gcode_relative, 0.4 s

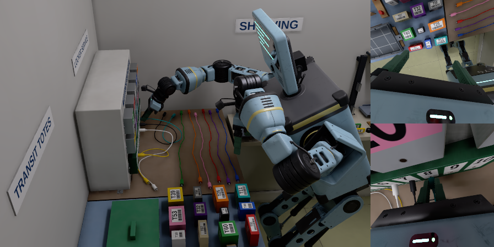R 713 -371 92, 58 0 -82, -1 -100 -1, 13. L 354 214 335, 0 -1 -100, -48 -88 0, 110. Base. Camera 626 1227 1056, -6 -84 -53, -100 8 -1

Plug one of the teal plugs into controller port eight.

T1 G91 G1 X7.0 Y0.2 Z-1.1 A-0.2 B-1.3 C0.0 S0.4
